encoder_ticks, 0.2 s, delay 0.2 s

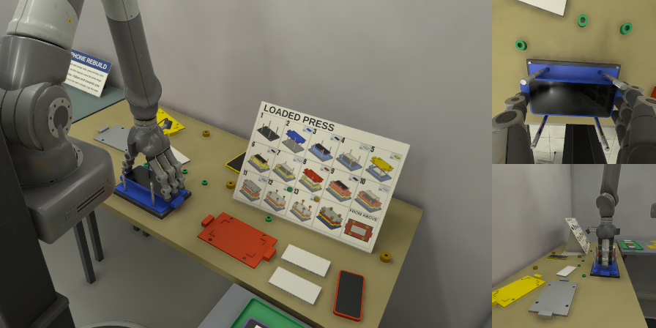R joints -15 37 -10 138 45 9 54, 398 26 64, 0 -1 -100, -11 -99 1, 152, tips 0 -93 175, 30 87 178, 0 87 178, -30 87 178. Torso joints 856. Base. Camera -333 -577 794, 75 31 -58, 43 -90 7
1880,2472,1931,3616,2556,2151,2660,152,0,-93,175,30,87,178,0,87,178,-30,87,178,856,0,0,2048

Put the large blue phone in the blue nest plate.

1912,2492,1965,3613,2570,2121,2651,142,0,-82,179,30,80,180,0,79,180,-30,82,180,856,0,0,2048
